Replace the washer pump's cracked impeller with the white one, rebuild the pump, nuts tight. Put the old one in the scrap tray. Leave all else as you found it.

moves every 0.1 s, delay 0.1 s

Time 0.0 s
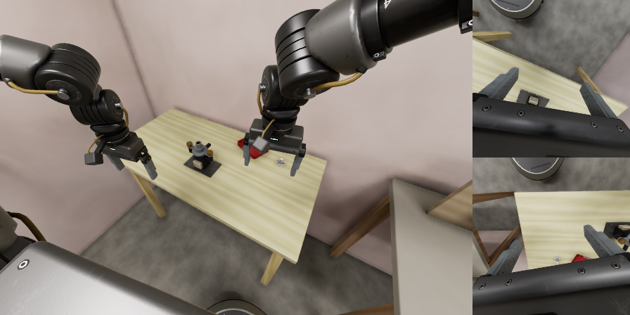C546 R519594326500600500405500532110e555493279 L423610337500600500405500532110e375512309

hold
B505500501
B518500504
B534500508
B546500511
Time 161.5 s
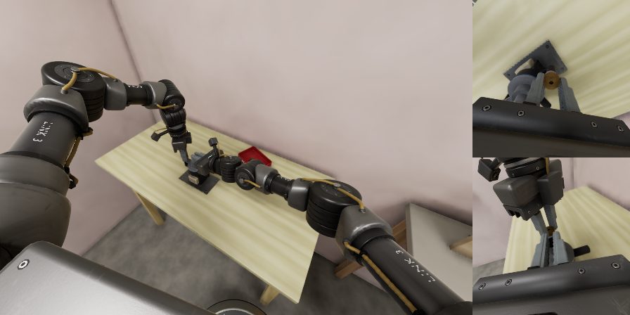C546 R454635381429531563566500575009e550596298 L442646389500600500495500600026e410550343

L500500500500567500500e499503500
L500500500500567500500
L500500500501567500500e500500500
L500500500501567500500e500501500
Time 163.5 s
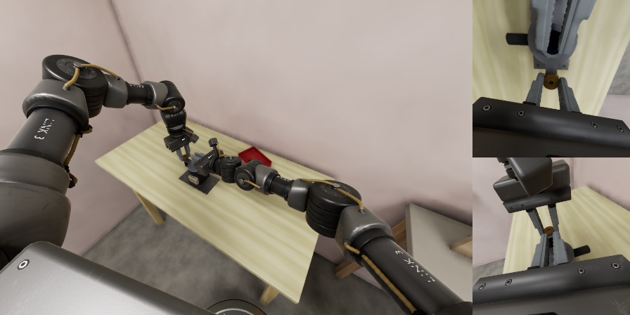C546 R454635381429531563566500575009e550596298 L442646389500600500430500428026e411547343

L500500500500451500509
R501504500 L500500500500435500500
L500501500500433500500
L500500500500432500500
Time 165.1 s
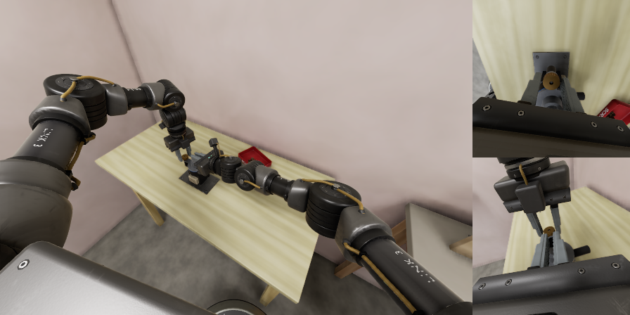C546 R454635381428531563566500575009e550597298 L442646389500600500556500583035e408555343

L500501500500432500500
L500500501500433500500e501499500
L500500501500433500500e502499500
L500500500500434500500e501498500
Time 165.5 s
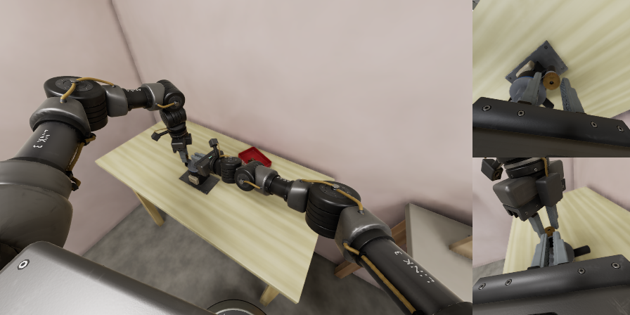C546 R454636381428531563566500575009e550597298 L442646389500600500480499598035e408556343

L500500500500433500500e500500500
L500500500500433499500e499499499
L500500501500432499500e500501499
L500500501500432500500e500502500
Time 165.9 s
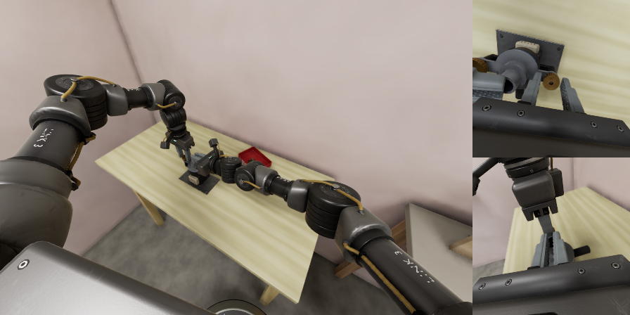C546 R455636381428531563566500575009e550597298 L442646389500600500412500547035e408556343

L500500501500441500483
L500501500500483500500
L500501500500529500500
L500501500499560500500e503487501
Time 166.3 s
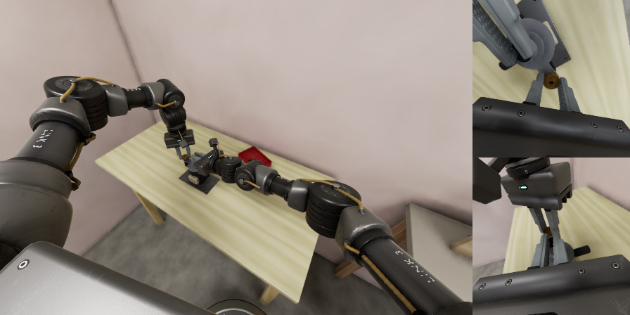C546 R454635381428531563566500575009e550597298 L442646389500600501402500479026e408556343

L500501500499567500500
L500501500500568500500
L500501500500567500490
L500501500500567500500
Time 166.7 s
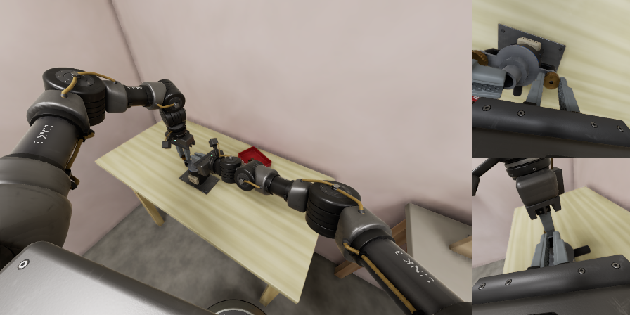C546 R454635381428531563566500575009e550597298 L442646389500600500419500558025e409552343

L500501500500567500500e501496500
L500501500500567500500
L500501500500567500500e499502500
L500501500500567500500
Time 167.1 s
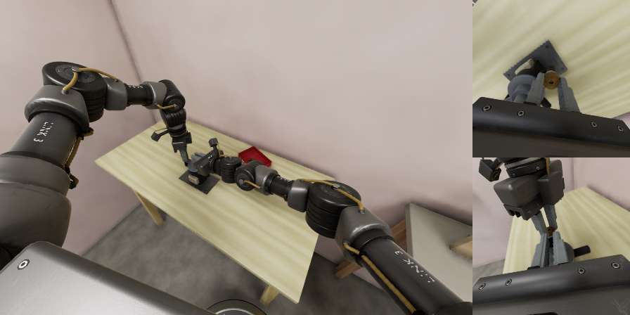C546 R454635381428531563566500575009e550597298 L442646389500600500495500600025e410550343

L500501500500567500500e499502500
L500501500500567500500e499503500
L500501500500567500500
L500501500500568500500e500500500
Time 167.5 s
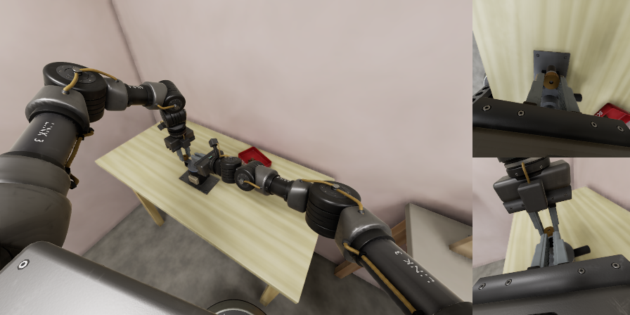C546 R454635381428531563566500575009e550597298 L442646389500600500574500567025e410550344

L500501500500568500500e500501500
L500501501500568500500
L500501501500567500500e499502500
L500501501500567500500
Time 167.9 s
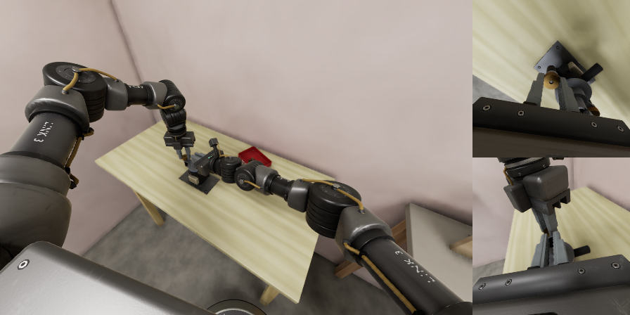C546 R455635381428531563566500575009e550597298 L442646389500600500596500472025e410550344

L500501500500567500500e499502500
L500501500500568500500e500501500
L500501500500568500500
L500501500500568500500e500501500
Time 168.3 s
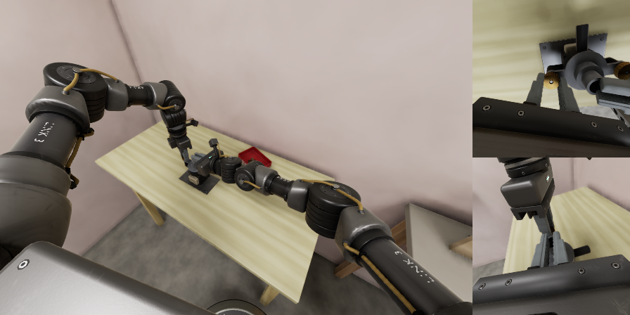C546 R454636381428531563566500575009e550597298 L442646389500600500549500413025e410551343

L501501500500568500500
L501501500500567500500
L501501500500563500500
L500501500500542500500
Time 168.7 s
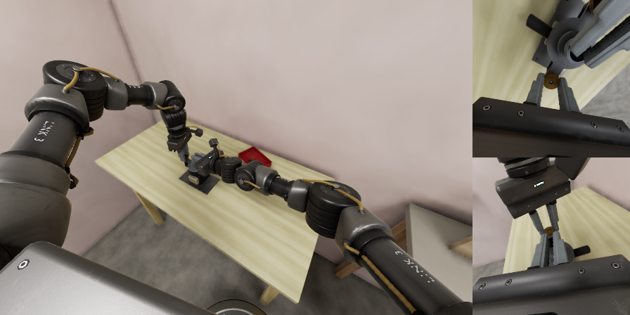C546 R455636381428531563566500575009e551597298 L442646389500600500462500408025e411549344

L500501500500519500500
hold
hold
L500501500500475500510
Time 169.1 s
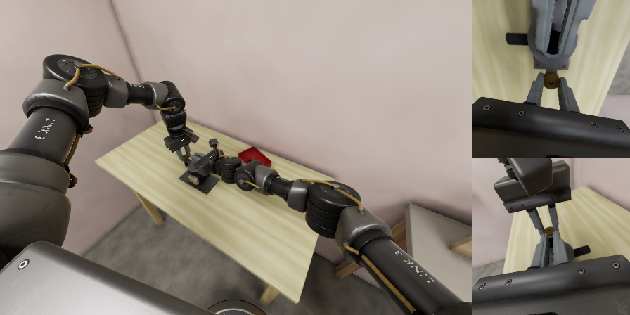C546 R454635381428531563566500575009e550597298 L442646389500600500430500428025e412547344

L500501500500450500500
L500501500500434500500
L501501500500432500500
L501500501500432500500
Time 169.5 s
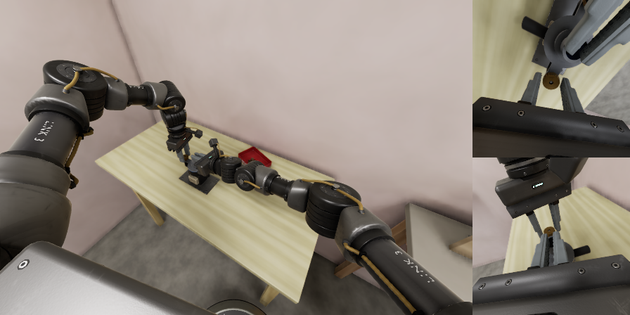C546 R454635381428531563566500575009e550597298 L442646389500600500475500403035e410550344

L500500500500432499500
L499501500500433500500
L499501500500433500500e497508499
L501501501500433500500e501502500
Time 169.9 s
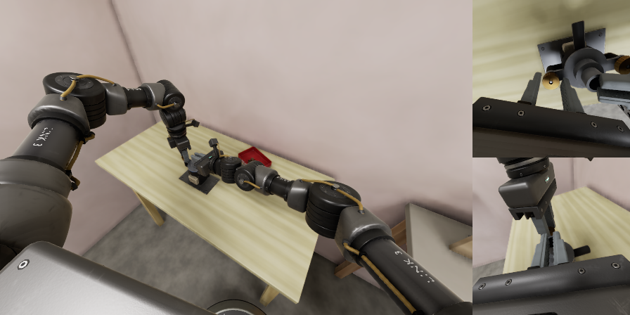C546 R454635381428531563566500575009e550597298 L442646389500600500560500420035e408555343

L501500501500433500500e501498500
L501500501500433500500
L500500500500433500500e499499500
L499501500500433500500
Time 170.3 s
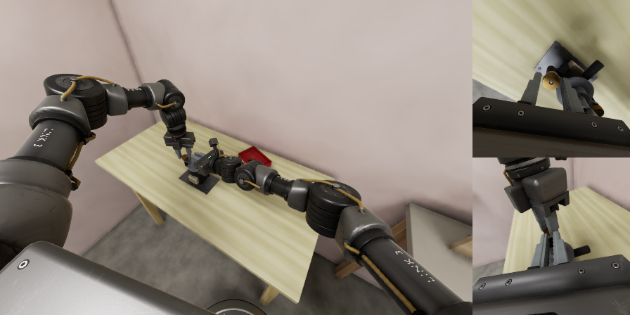C546 R454635381428531563566500575009e550597298 L442646389500600500600500497035e408556343

L500500500500433500500e500496500
L500500500500433500500e500497500
L501500501500433500500
L500500501499433500500e501500501
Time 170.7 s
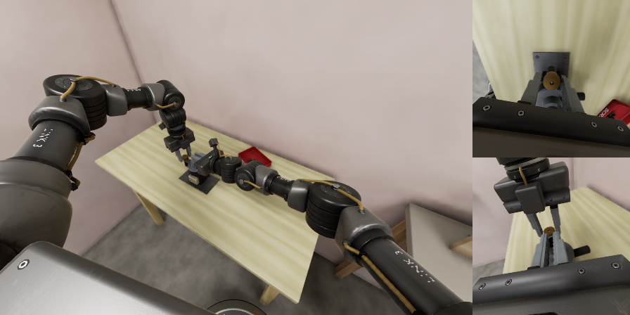C546 R455635381428531563566500575009e550597298 L442646389500600500565500576035e408555343

L499501500499433500500
L500500500500433500500e501497499
L500501500500433500500
L500500500500433500500e500497500
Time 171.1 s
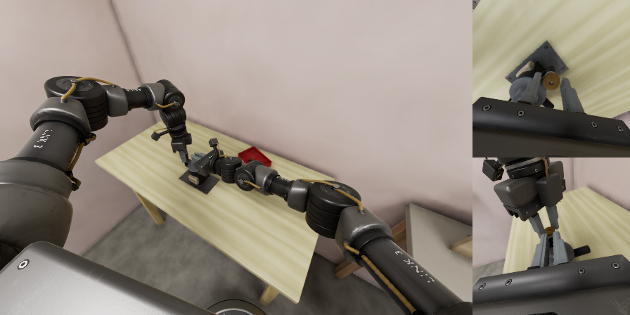C546 R454635381428531563566500575009e551597298 L442646389500600500470500595035e408556343

L500500501500433500500e501500500
L500500501500433500500e502496500
L500501500500433500500
L500500500500432500500e499500500
